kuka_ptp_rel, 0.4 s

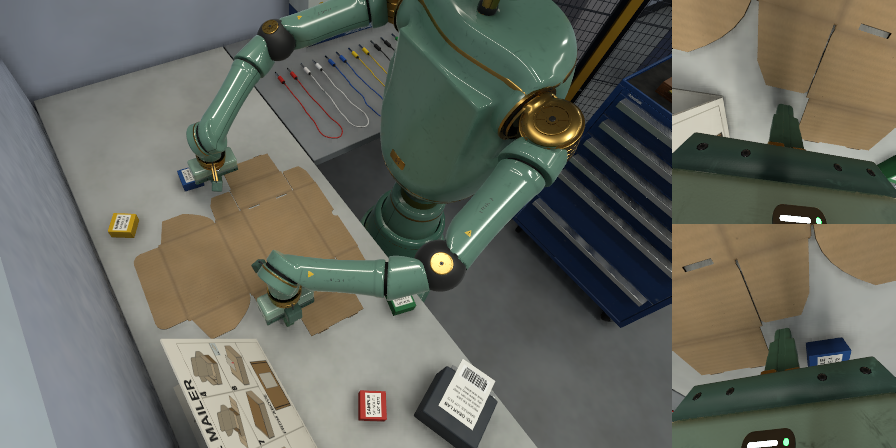R joints 75 21 -95 54 103 -89 -27, 565 -214 21, -1 -12 -99, 100 2 -1, 0. L joints 67 22 -77 58 93 -99 -22, 556 214 19, -1 11 -99, -100 -2 1, 0. Torso joints 400. Base. Camera 697 507 945, -33 -43 -84, -87 48 10

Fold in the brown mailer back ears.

R: PTP_REL {A1 -1.21, A2 -1.35, A3 0.24, A4 -3.03, A5 -1.17, A6 1.55, A7 -2.32}
L: PTP_REL {A1 -0.60, A2 -1.46, A3 0.13, A4 -3.29, A5 -1.17, A6 1.79, A7 -2.30}
